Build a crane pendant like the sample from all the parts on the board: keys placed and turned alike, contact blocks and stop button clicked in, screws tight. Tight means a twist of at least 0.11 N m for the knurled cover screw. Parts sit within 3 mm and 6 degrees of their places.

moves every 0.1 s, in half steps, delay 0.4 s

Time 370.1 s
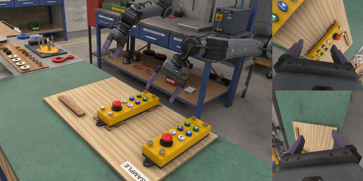C527 R468600543454585474548549573094e544550632 L527602446455589490411457516094e631559482

hold
L500500500498498499500
hold
L500500500500500500500
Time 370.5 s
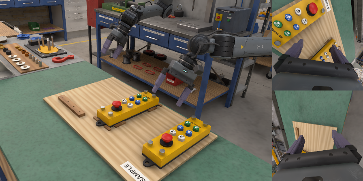C527 R468600543454585474548549573094e544550632 L531599435454585474411454506094e644554466

hold
hold
hold
hold
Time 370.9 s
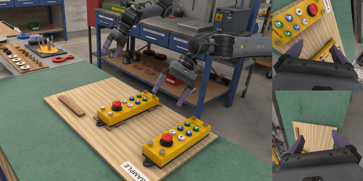C527 R468600543454585474548549573094e544550632 L531599435455585473411454506094e645553465

hold
hold
hold
hold
